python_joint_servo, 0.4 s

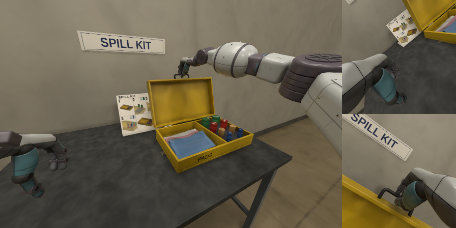R joints -26 132 69 58 91 -28 14, 1067 -502 410, 59 1 -80, 80 1 59, 5, tips 21 46 153, 30 72 154, 5 72 154. L joints 142 62 -89 134 73 -78 63, 619 166 183, 0 0 -100, -98 20 0, 62, tips 21 -17 153, 30 -99 154, 6 -99 154. Torso joints 277. Base. Head -25 22. Camera 264 -39 463, 84 -39 -38, -42 -91 0
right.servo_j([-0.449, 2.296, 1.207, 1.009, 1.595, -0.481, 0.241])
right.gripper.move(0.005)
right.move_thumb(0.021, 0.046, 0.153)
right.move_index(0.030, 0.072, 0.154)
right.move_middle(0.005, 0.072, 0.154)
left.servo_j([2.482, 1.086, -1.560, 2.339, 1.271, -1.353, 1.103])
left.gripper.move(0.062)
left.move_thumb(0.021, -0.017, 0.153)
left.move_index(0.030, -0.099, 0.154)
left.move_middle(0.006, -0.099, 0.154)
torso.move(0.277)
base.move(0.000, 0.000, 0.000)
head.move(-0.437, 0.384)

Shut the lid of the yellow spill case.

right.servo_j([-0.356, 2.173, 1.135, 1.234, 1.341, -0.413, 0.518])
right.gripper.move(0.000)
right.move_thumb(0.024, 0.063, 0.147)
right.move_index(0.029, 0.061, 0.150)
right.move_middle(0.006, 0.066, 0.152)
left.servo_j([2.483, 1.085, -1.559, 2.339, 1.270, -1.355, 1.104])
left.move_index(0.030, -0.098, 0.154)
